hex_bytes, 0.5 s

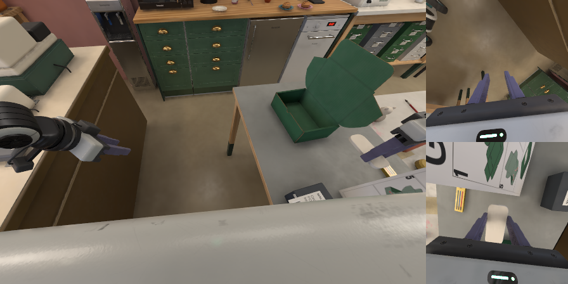R 538 419 218, 2 100 1, -98 2 -19, 55. L -319 418 250, 7 92 39, -83 -17 54, 44. Base. Head -5 57. Camera 547, 0 84 54, 100 0 0

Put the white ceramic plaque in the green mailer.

32AA7F83480680B7CAA54800800800800800800A8C800800800800800
